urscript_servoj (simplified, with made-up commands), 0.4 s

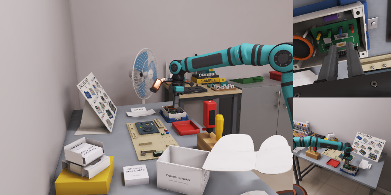R joints 57 13 90 5 73 -54, 484 -606 85, 10 -1 -99, 6 100 0, 15. Camera 998 720 515, -24 -94 -26, -96 26 -4
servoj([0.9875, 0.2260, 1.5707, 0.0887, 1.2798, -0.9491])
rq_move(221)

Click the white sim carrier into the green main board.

servoj([0.9884, 0.2341, 1.6159, 0.0904, 1.2268, -0.9547])
rq_move(255)
